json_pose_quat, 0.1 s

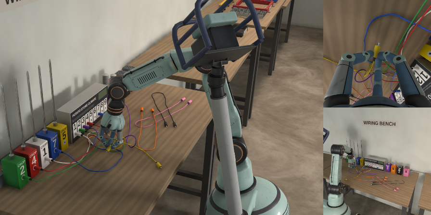R 425 144 79, 14 3 -99, 93 -34 12, 5, tips 0 -17 145, 6 5 145, -4 5 142. Base. Camera -301 1491 1005, 32 -84 -45, -93 -37 3
{"arm": {"position": [0.425, 0.144, 0.079], "rotation": [0.028, 0.816, 0.574, 0.064], "gripper": 0.005, "thumb": [0.000, -0.017, 0.145], "index": [0.006, 0.005, 0.145], "middle": [-0.004, 0.005, 0.142]}, "base": [0.000, 0.000, 0.000]}

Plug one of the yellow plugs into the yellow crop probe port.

{"arm": {"position": [0.468, 0.145, 0.075], "rotation": [0.045, 0.916, 0.379, 0.126], "gripper": 0.029, "thumb": [0.000, 0.010, 0.127], "index": [-0.026, -0.016, 0.111], "middle": [0.022, -0.013, 0.116]}}
